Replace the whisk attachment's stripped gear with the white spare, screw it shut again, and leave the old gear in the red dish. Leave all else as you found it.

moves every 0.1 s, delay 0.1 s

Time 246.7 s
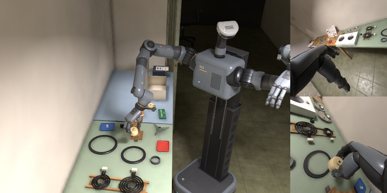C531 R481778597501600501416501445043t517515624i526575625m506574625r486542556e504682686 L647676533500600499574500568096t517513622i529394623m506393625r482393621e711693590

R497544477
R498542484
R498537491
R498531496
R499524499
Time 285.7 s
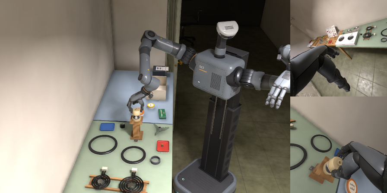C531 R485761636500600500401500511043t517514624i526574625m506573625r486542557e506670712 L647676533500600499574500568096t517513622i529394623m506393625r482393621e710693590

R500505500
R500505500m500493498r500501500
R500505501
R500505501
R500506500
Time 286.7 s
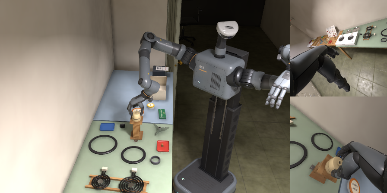C531 R485768636500600500401500511043t517514624i526574625m506573624r486543556e505671709 L647676533500600499574500568096t517513622i529394623m506393625r482393621e710693590

R500505500
R500504500
R500503500
R500503500
R500504500
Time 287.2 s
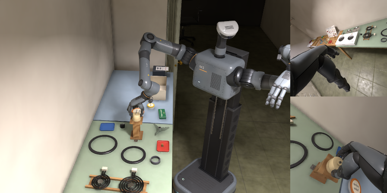C531 R485769636500600500401500511043t517514624i526574625m506573624r486543556e504672708 L647676533500600499574500568096t517513622i529394623m506393625r482393621e711693590

R500500500
hold
hold
hold
hold
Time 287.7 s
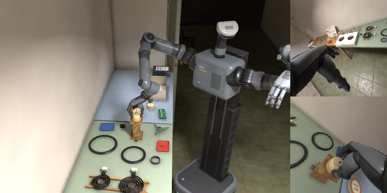C531 R485769636500600500401500511043t517514624i526574625m506573624r486543556e505672708 L647676533500600499574500568096t517513622i529394623m506393625r482393621e711693590

hold
Rt500510499i500496500m500494499
Rt500504500i500498500m500498500
Rt500499500i500501500m500501500
hold
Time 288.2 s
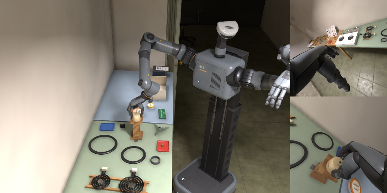C531 R485769636500600500401500511044t517513624i526574625m506573625r486543556e504672708 L647676533500600499574500568096t517513622i529394623m506393625r482393621e711693590

Rt500498500i500502500m500502500
Rt500498500i500502500m500502500
Rt500496500i500505500m500505500
Rt500493500i501510500m500511500r500498504
Rt500496500r500499505
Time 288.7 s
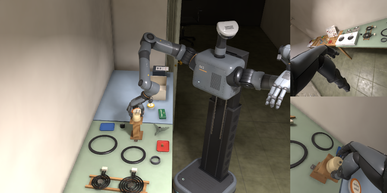C531 R485769636500600500401500511052t517510624i526578625m506577625r486543557e504672708 L647676533500600499574500568096t517513622i529394623m506393625r482393621e711693590

Rr500499505
Rt500501500r500499506
R500493500
R500485500r500499504
R500479500
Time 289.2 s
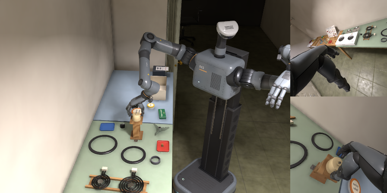C531 R485767636500600500401500511062t517507624i527586625m506586625r487541565e505672708 L647676533500600499574500568096t517513622i529394623m506393625r482393621e711693590

R501477499500499500500
R507483488500497500500
R512491474500496500500
R517502463500494500500
R520511456500492500500
